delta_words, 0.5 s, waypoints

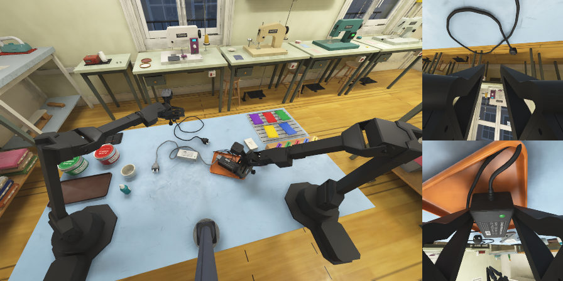R 123 637 367, -45 85 27, -54 -2 -84, 48. L -204 521 636, 8 74 66, -100 7 4, 22. Camera 665, 0 76 65, 100 0 0

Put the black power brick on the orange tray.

R right 0 close 4 L right 5 down 92 away 37 tipnear 2 ccw 22 tipleft 2 close 1
